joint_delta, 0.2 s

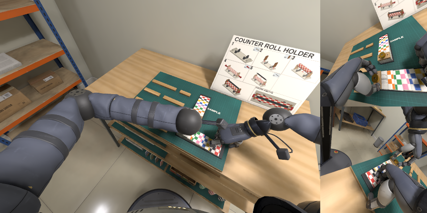R joints 93 87 -122 125 111 -44 -67, 323 -274 25, 0 2 -100, 8 100 2, 34, tips 15 13 110, 15 81 110, 7 43 74, -10 40 66, -21 39 60. L joints 74 1 -93 109 36 -96 96, 408 -123 70, 0 -1 -100, -99 16 0, 30, tips 15 -24 124, 24 -70 125, 7 -69 126, -10 -40 66, -21 -39 60. Torso joints 714. Base. Head -3 51. Camera 125 -5 560, 63 -4 -78, -6 -100 0

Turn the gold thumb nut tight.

R496494496497487504508502t500500500i499503503m500500500r500500499l500500500 L498496499492501494503493t500496500i500504500m500506500l500500499
